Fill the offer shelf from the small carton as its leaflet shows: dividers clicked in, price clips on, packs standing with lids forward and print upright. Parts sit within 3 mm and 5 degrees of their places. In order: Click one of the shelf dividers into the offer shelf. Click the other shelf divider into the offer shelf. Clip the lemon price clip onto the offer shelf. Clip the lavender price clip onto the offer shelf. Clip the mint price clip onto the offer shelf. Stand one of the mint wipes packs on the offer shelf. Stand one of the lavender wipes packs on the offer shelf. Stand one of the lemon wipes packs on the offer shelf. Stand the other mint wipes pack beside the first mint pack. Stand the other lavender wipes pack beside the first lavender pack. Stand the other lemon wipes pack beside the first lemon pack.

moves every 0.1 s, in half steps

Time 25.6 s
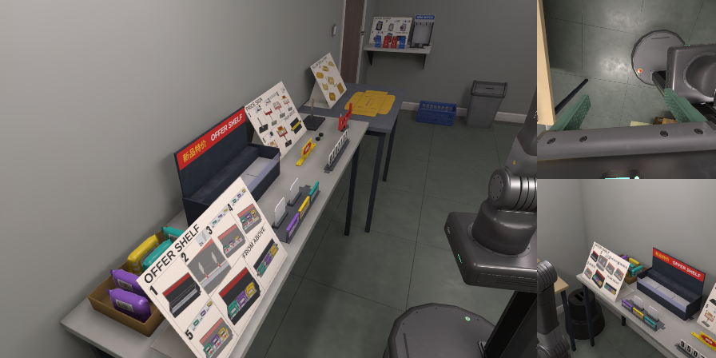C533 R633605361500600500518500598110e667530446

R500500502
B502501499
B507505497
B515510495
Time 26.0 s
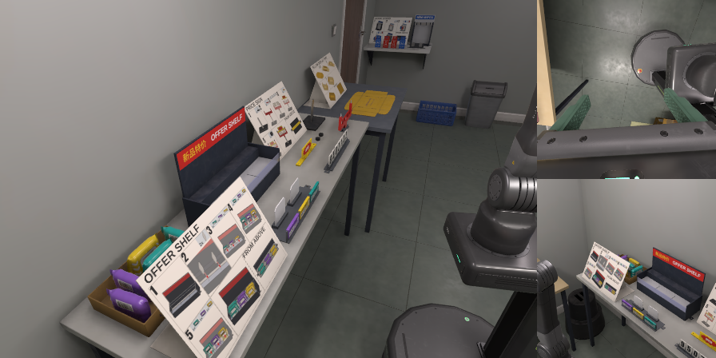C533 R632605361500600500518500598110e666530445

R494500499 B523515492
B530520489
B536524486
B542528484
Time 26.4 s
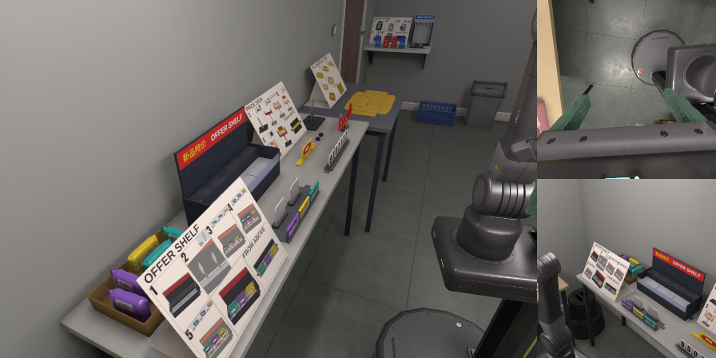C533 R613605356500600500522500598110e653530440

B547531483
B551533482
B554535480
B557537479
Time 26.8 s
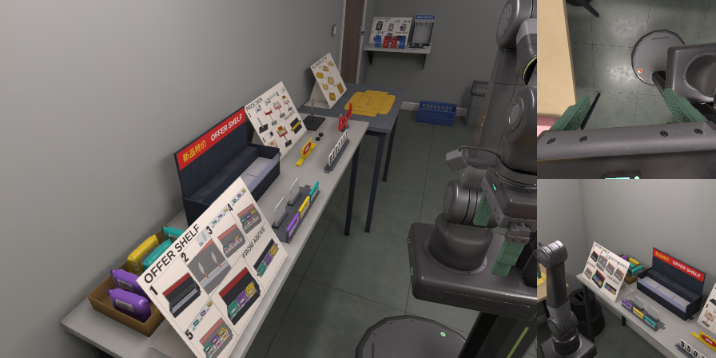C533 R587605351500600500527500596110e629530431

B558538478
B558538478
B557537479
B556536480
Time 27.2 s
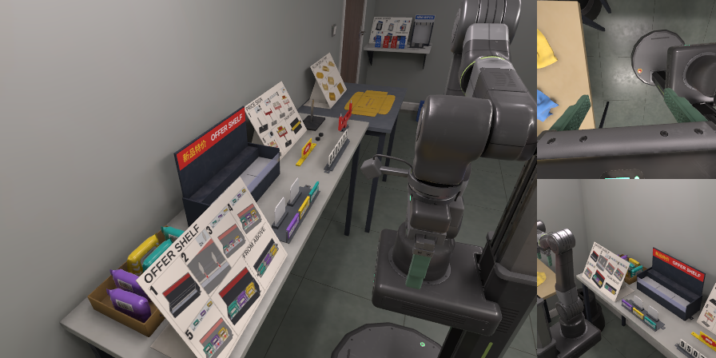C533 R554605345500600500533500594110e601530423

B554534480
B550532481
B545529483
B539526486
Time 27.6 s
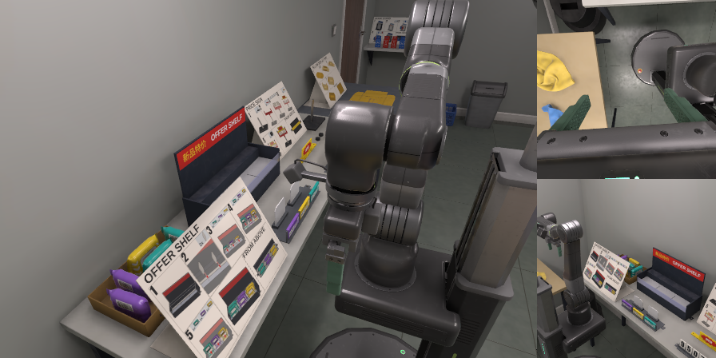C533 R521605343500600500539500592110e576530418

B533522488
B526518490
B520513492
B512508495
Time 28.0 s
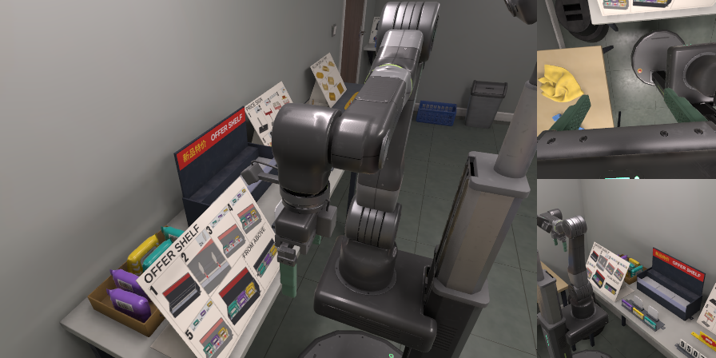C533 R507605343500600500542500591110e562530416

hold
hold
hold
hold
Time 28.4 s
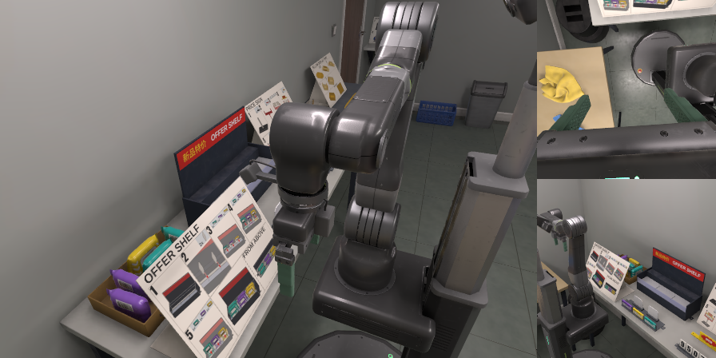C533 R507605343500600500542500591110e561530416

hold
hold
hold
R491498525500492500460
R482496551500484500460
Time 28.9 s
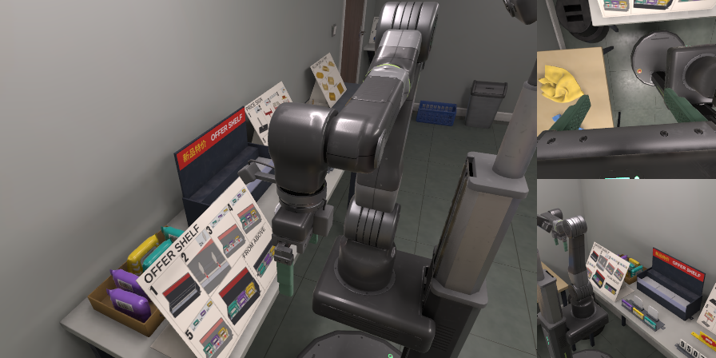C533 R506605344500600500539500592110e562530417

R475494575500478500460
R471496592500474500500
R471500601500470500460
R473504602500470500460
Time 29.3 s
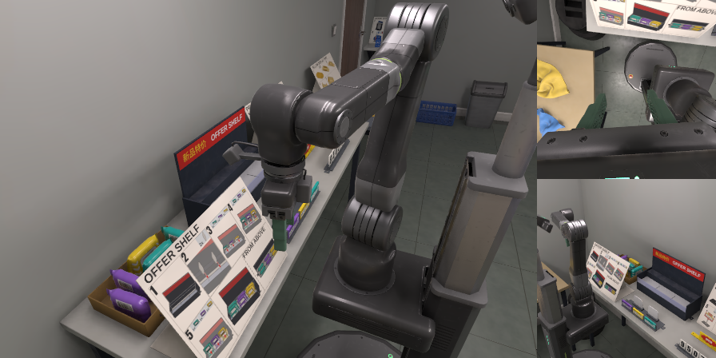C533 R501605363500600499521501598051e569531423

R476508603501470502500
R477514605503470501500
R481520604503468501500
R482524601503468501500
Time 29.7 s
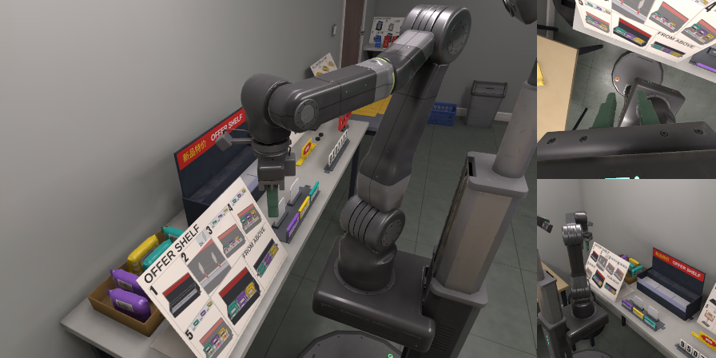C533 R496607385500600499498501600030e579532422

R486528601503470501500
R488532600503470501500
R492536601503470501500
R494540600503470501500
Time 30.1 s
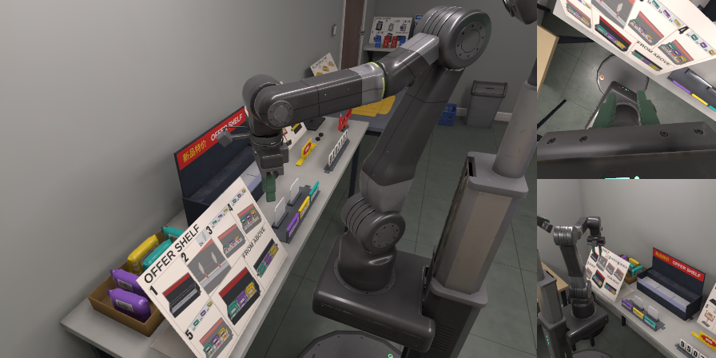C533 R494614407500600499475501597030e582532415

R497544597503468501500
R501548595502468499500
R502552592502470499500
R504556592503470501500
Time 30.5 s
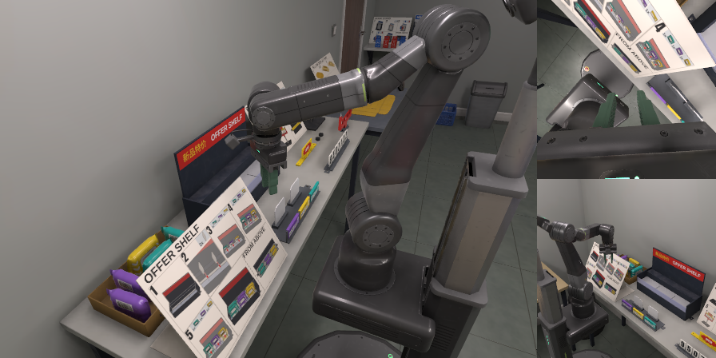C533 R494625427500600499453501588030e576531407

R506556591503468501500
R507556590503468501500
R507556590503470501500
R507556590502470499500
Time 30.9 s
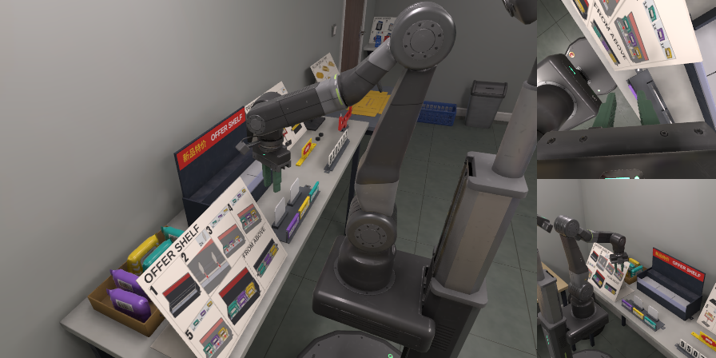C533 R495637446500600499434501575030e562529406

R507556590502470499500
R506558591503470501500
R507556590503468501500
R508554586502470499500
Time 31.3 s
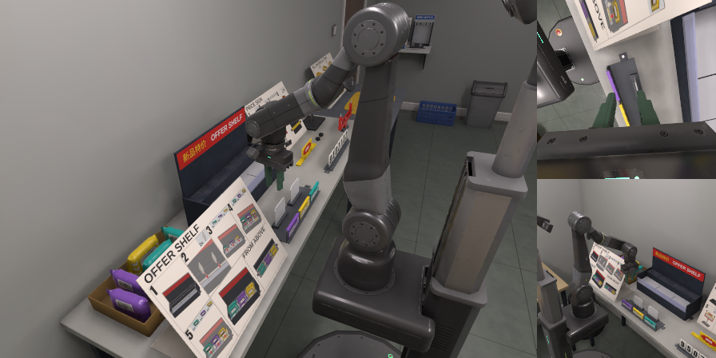C533 R497648463500600499420501561030e545530416

R506548576502474499500
R505540563502478499500
R503528544503484501500
R503518527503490501500
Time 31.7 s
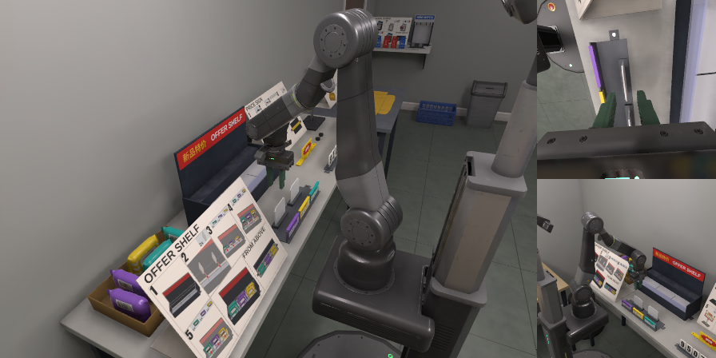C533 R498658480500600499410500544030e535533427

R503506512
hold
R500500500502500499500
hold
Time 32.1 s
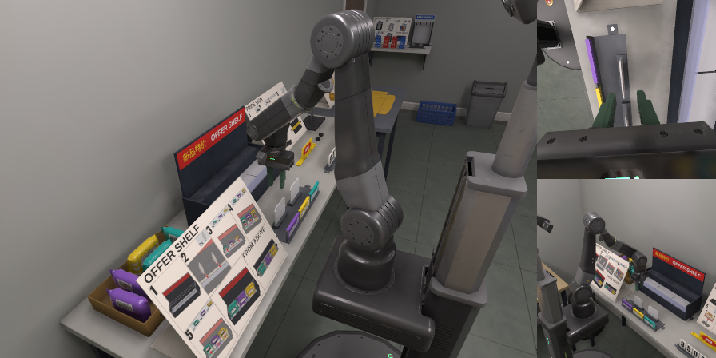C533 R498659481500600500409500542030e534534428

hold
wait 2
R501498497
hold
R501498497
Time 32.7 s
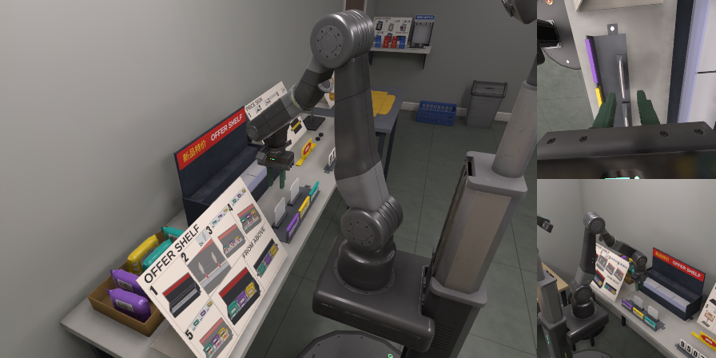C533 R498659481500600500409500542030e534534428

R499498498
hold
hold
R509524496
R517552493
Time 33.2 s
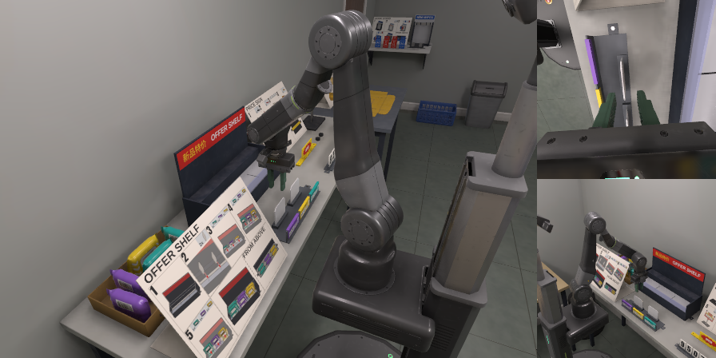C533 R499661481500600500409500542030e533534429

R513572495500502500500
R506578498
R502572499
R502556499
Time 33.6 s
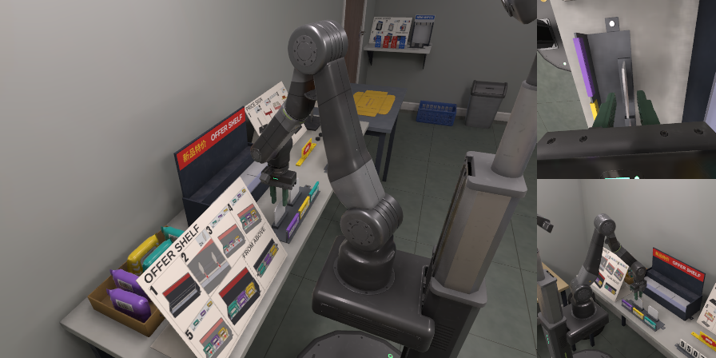C533 R500678481500600500410500543030e523539438

R502538499
R501524497
R501510497
hold
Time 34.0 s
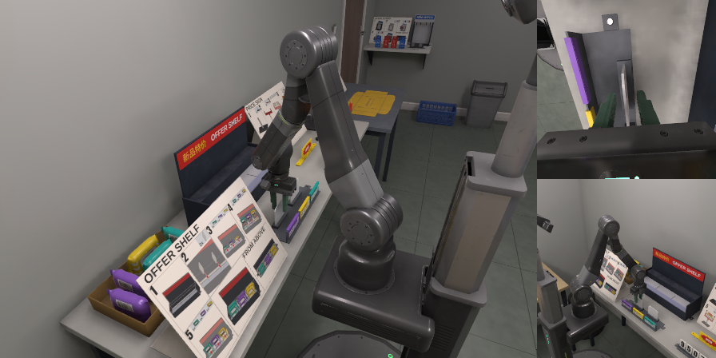C533 R500683480500600500410500543030e519542442

hold
R502500499500500500470
hold
hold
hold
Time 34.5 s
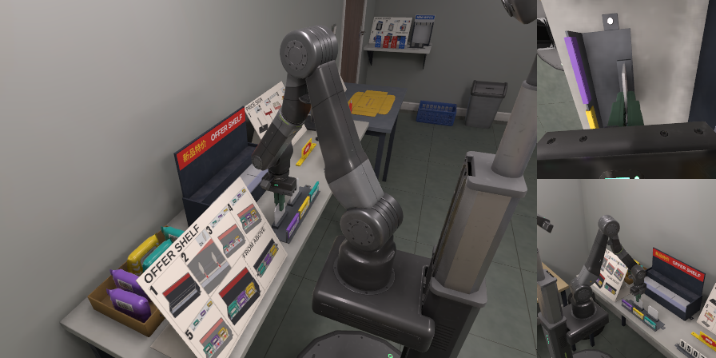C533 R500683481500600500410500543002e519542442

hold
hold
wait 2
R499476498500502500500
R499452498500510500500
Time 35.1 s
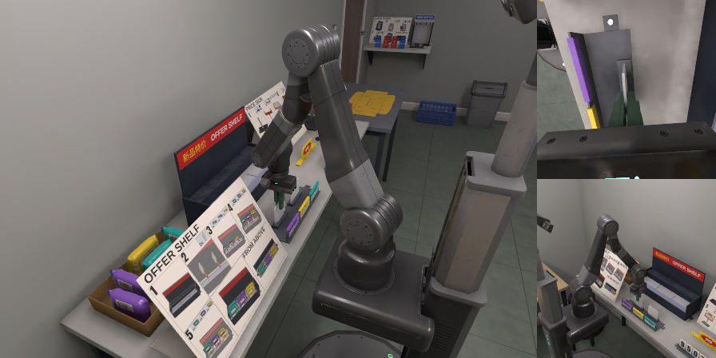C533 R500681481500600500410501543002e520541441

R496428502501532502500
R493414503500554500500
R485406506500566500500
R472408512500572500500
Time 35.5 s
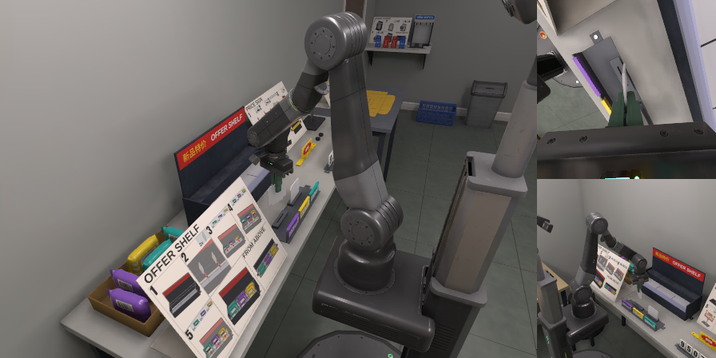C533 R498664482500600500431500572002e531535431

R450424521500572500500
R428444530500572500500
R414468538498572501500
R409486541498574501500
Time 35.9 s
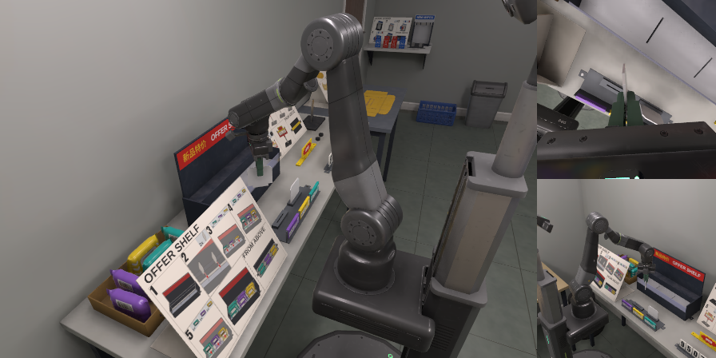C533 R482650489500600500486500599002e529535430

R407496541500574500500
R409502541500572500500
R413516536501562502500
R424530532501550502500
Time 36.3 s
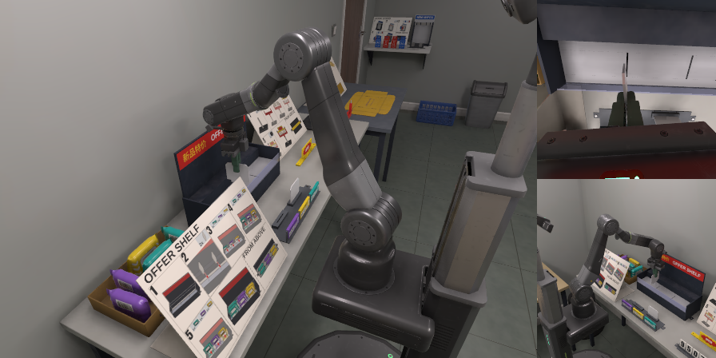C533 R462653498500600500535500594002e515543439

R456550519501530502500
R487566505
R502554499
R504534498
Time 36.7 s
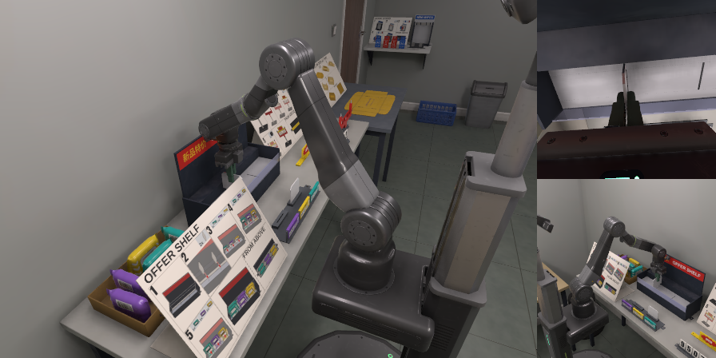C533 R458664500500600500543500590002e507549444

R502516499500500500500
hold
R501498497
hold
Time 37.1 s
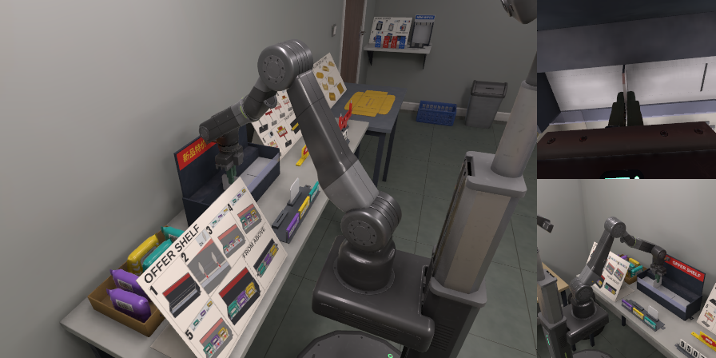C533 R458666499500600500543500590002e506550445

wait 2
R502500499
R504502498
R504504498502498499500
R502506499
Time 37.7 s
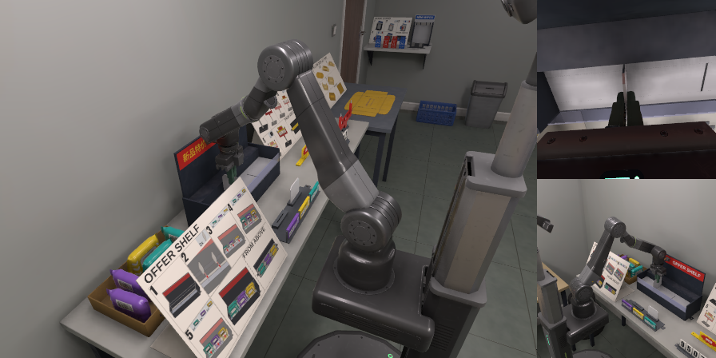C533 R458666500500600500543500590002e506550445

R501510497
R501510497
R502510499
R502508499
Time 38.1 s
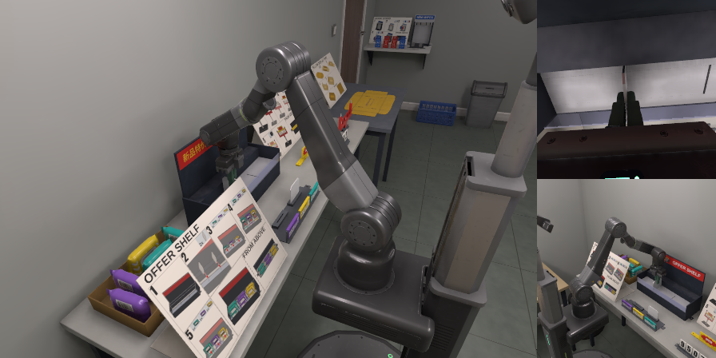C533 R458669499500600500542500591002e505551446

R502508499
R502512499
R501514497
R501518497
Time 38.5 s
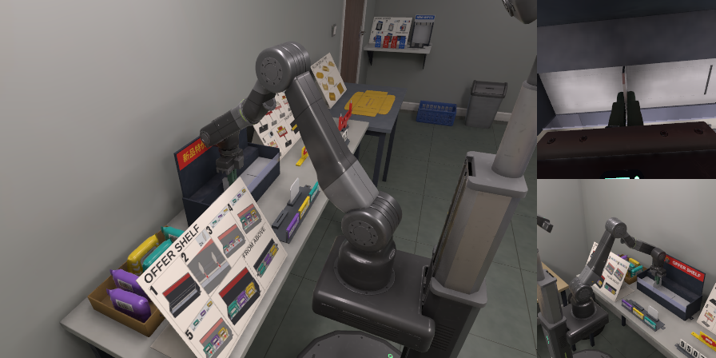C533 R458669500500600500542500591002e504551446

R502516499
R502512499
R502506499
R502502499
R502498499
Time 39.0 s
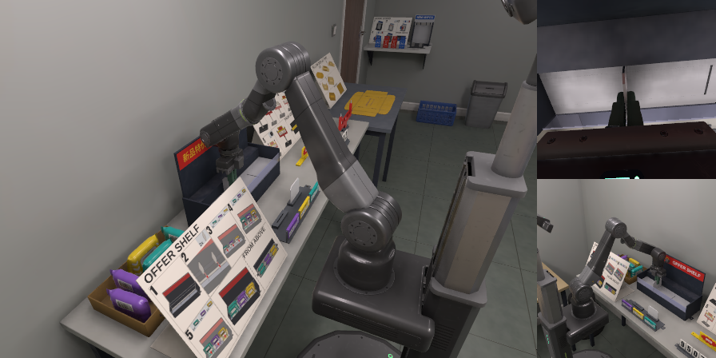C533 R458669500500600500542500591002e504551446

R502496499
R502494499
hold
hold
R502498499
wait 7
R502498499500500500528
hold
hold
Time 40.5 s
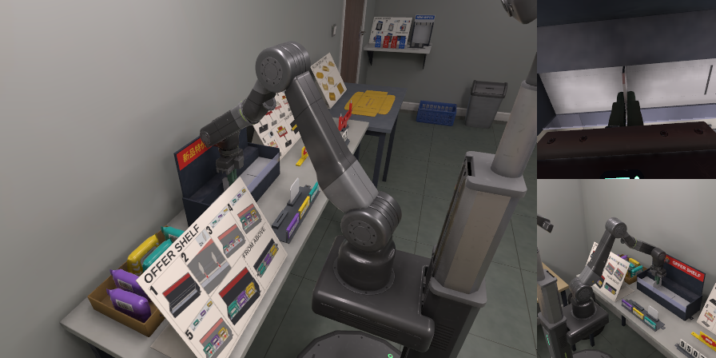C533 R458669500500600500542500591002e504551446

hold
hold
hold
R501492497
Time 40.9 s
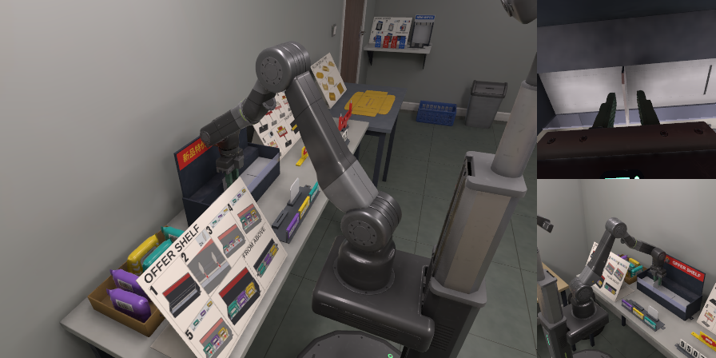C533 R458669500500600500542500591030e505551446

R501468497
R506442498500494500500
R525426503500474500500
R547428509500452500500
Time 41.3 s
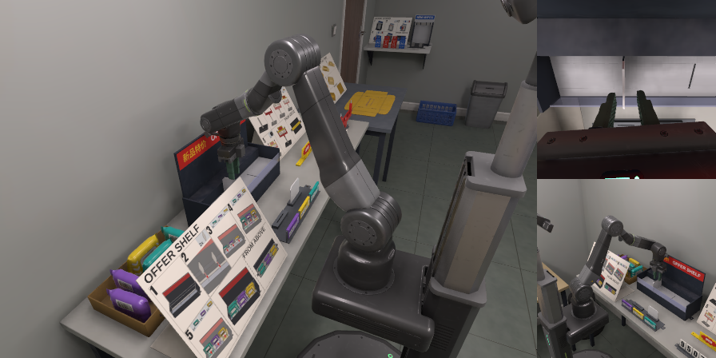C533 R460659500500600500534500594030e510546443

R578458515500436500500
R600490521500430500500
R608504524500430500500
R609506522500428500500
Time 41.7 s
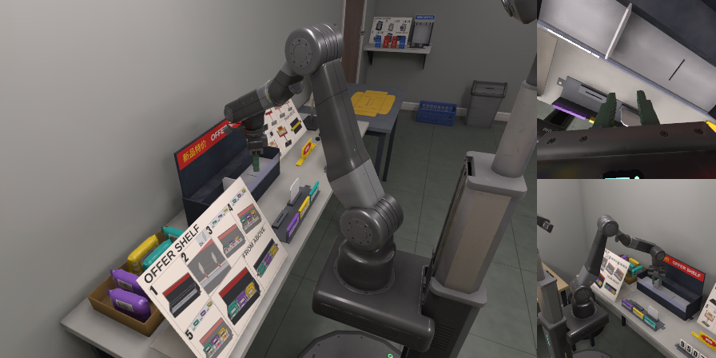C533 R483654505499600500478500598030e522541442

R609506522500428500500
R609506522502428499500
R608508520502428499500
R601516518501430497500
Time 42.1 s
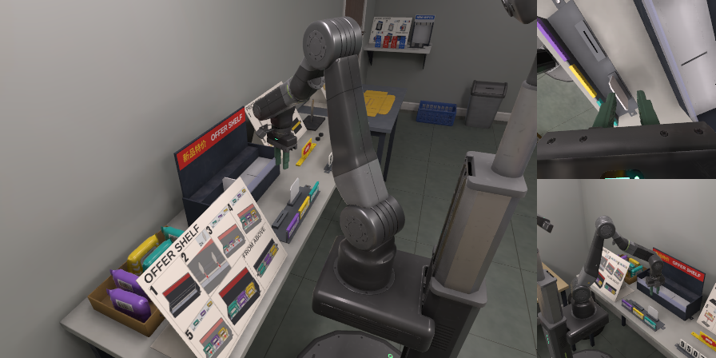C533 R503656509499600500436500577030e532538443

R578534515501438497500
R550548510502450499500
R523542503500464500500
R508528499499478498500
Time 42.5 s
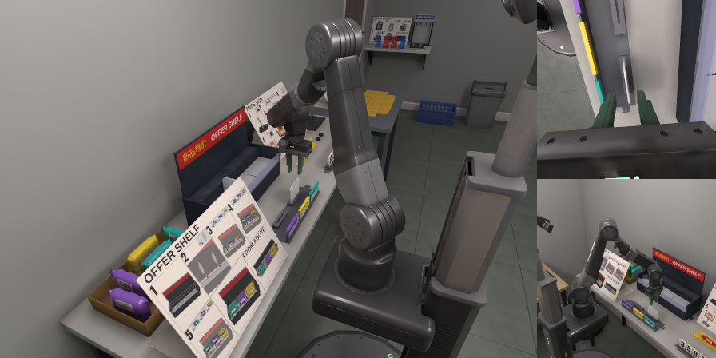C533 R515665512499600499411500545030e533540449

R504514498502490499500
R501504497
hold
hold
R497518499499500498500
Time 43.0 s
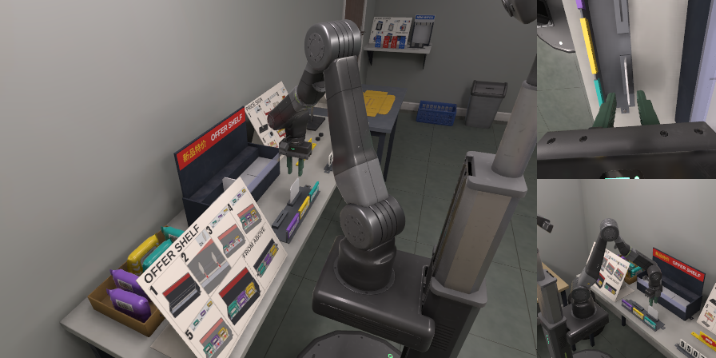C533 R516666512500600500410500543030e533541450

R497538499
R497550499
R499552498
R501546497
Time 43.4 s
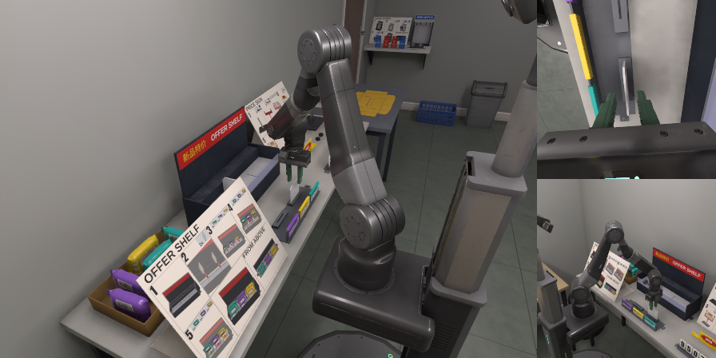C533 R515675512501600500410501543030e529545456

R501536497
R501524497
R501514497
R501506497
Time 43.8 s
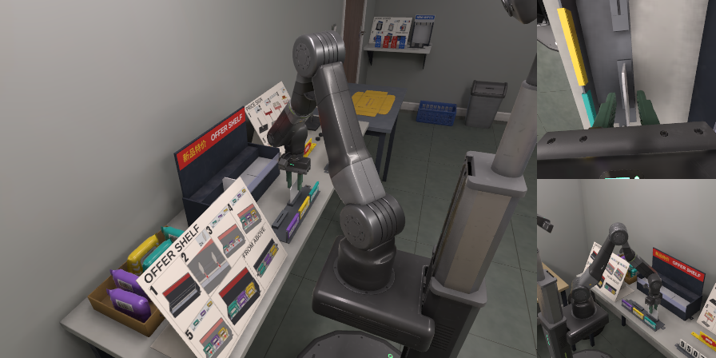C533 R515682512501600500410501543030e526548460

hold
hold
R499498498500500500470
hold
hold
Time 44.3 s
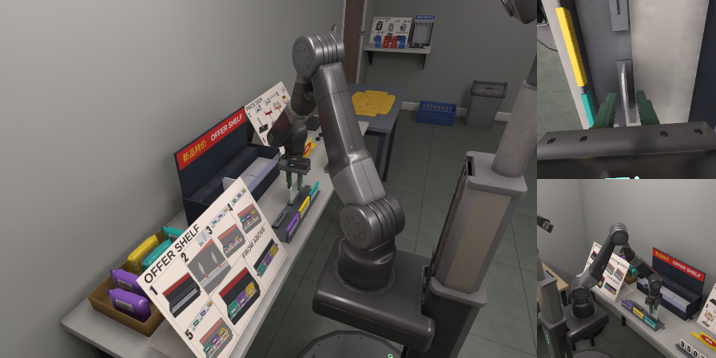C533 R515683512501600500410501543030e526548461

hold
hold
hold
hold
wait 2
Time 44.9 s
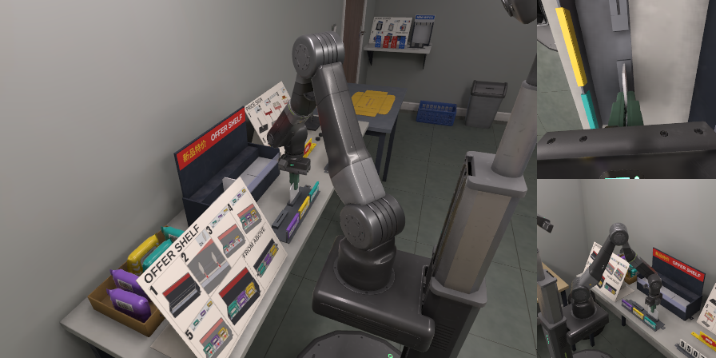C533 R515683512501600500410501543002e526548461

hold
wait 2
R501478497500504500500
R499452498500510500500
R496428500500530500500
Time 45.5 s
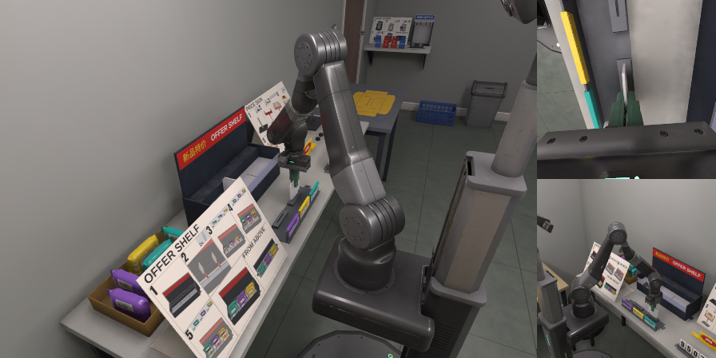C533 R515678512501600500411501546002e528546458

R492414501500554500500
R483406507502568499500
R470408512500572500500
R451422523500572500500
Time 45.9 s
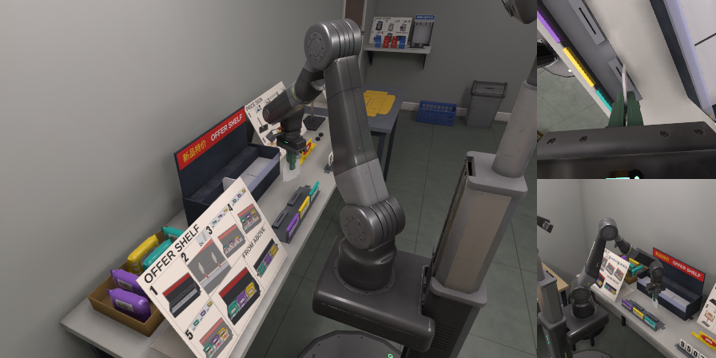C533 R512661514501600500436500577002e533540447

R433442532500572500500
R419466538500572500500
R410486544500572500500
R408498545500574500500
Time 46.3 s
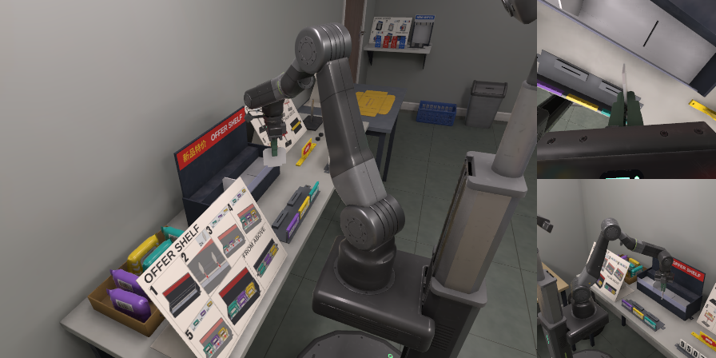C533 R497650521501600500486500599002e526543451

R409502542501572502500
R415514540503564501500
R428530535503550501500
R457552520501528502500
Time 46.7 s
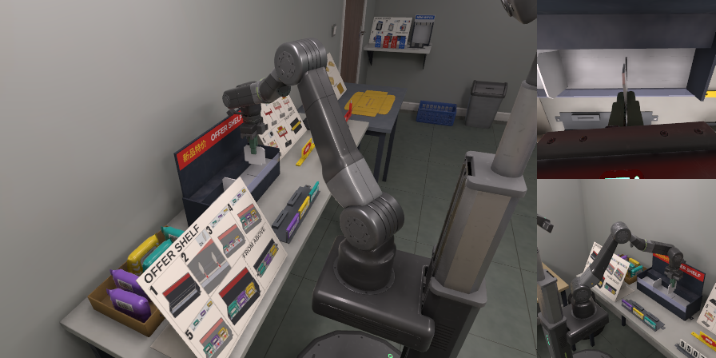C533 R476654532501600500539500592002e514553459

R487564505501510502500
R501554497
R503534497
R501514497
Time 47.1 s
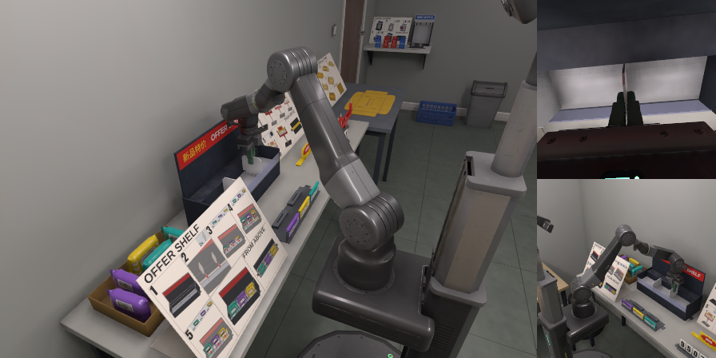C533 R474665533500600500543500590002e510557464

R501502497
hold
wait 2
R500500496
hold
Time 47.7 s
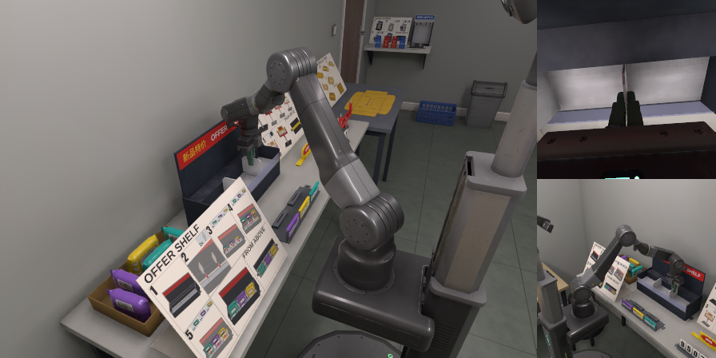C533 R474666533500600500543500590002e510557464

R500504496
R503506497
R503508497
R501510497
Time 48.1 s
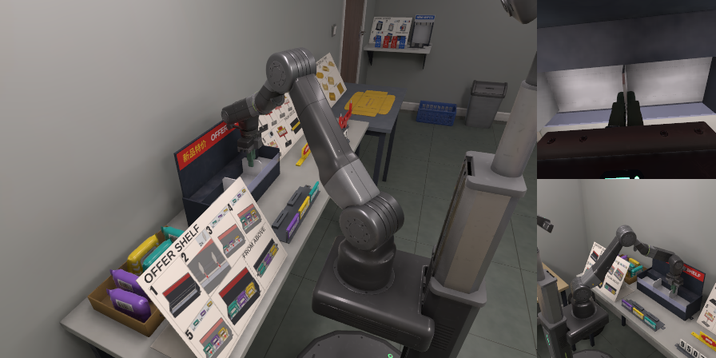C533 R474668533500600500543500590002e510558464

R501510497
R501510497
R501508497
R501512497
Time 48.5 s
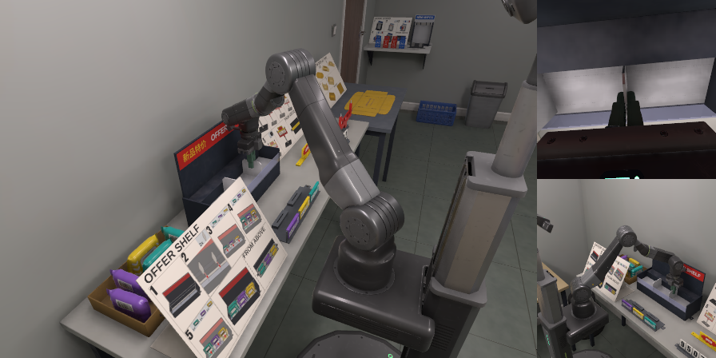C533 R474669533500600500543500590002e509559465

R501516497
R501516497
R501512497
R501508497
R501504497
R501500497
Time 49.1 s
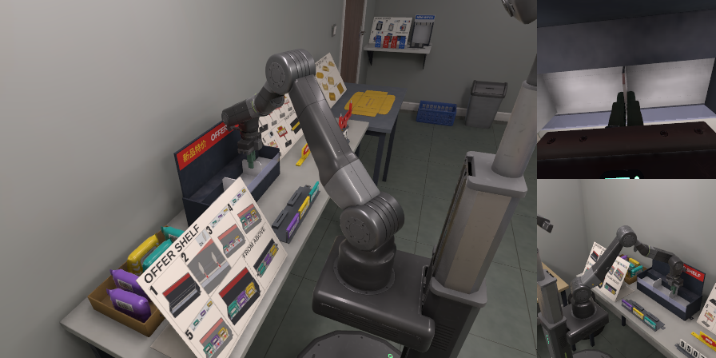C533 R474669533500600500543500590002e509559465

R501496497
R503494497
hold
R501492497
